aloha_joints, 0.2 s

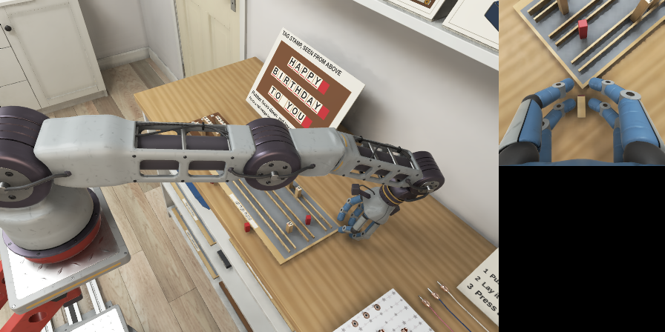R joints 22 93 21 7 93 -74, 833 -219 24, -37 29 -88, 63 78 -1, 21, tips 18 -19 147, 18 18 147, -18 18 146, -18 -18 146. Torso joints 540. Base. Camera 294 -554 834, 38 59 -72, 85 -53 1
[0.383, 1.619, 0.369, 0.130, 1.628, -1.298, 0.17, 0.018, -0.019, 0.147, 0.018, 0.018, 0.147, -0.018, 0.018, 0.146, -0.018, -0.018, 0.146, 0.540, 0.000, 0.000, 0.000]

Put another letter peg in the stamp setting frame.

[0.382, 1.624, 0.367, 0.130, 1.625, -1.297, 0.17, 0.018, -0.019, 0.147, 0.018, 0.019, 0.146, -0.018, 0.018, 0.147, -0.018, -0.018, 0.147, 0.540, 0.000, 0.000, 0.000]
